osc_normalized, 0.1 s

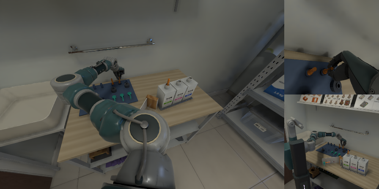R 336 -750 78, 0 1 -100, -6 -100 -1, 3, tips 15 38 124, 24 55 125, 6 57 125, -10 40 63, -21 39 57. Base. Head -84 45. Camera 61 -86 565, 7 -70 -71, -99 -10 0

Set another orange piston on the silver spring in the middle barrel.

[0.000, 0.000, 0.000, 0.000, 0.000, 0.000, 1.00, 0.000, 0.000, 0.000, 0.000, 0.000, 0.000, 0.000, 0.000, 0.000, 0.000, -0.001, -0.006, 0.004, -0.004, -0.008, 0.000, 0.000, 0.000, 0.000, 0.000]
